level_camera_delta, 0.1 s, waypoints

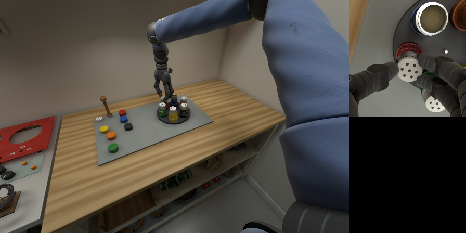R -73 458 750, 0 100 -1, 74 0 -68, 25, tips 0 -24 175, 15 23 177, -15 23 177. Base. Camera 1434, 0 64 77, 100 0 0

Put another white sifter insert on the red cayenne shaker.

R500513500500500500486t500522491i500483494m500483495 B500500500
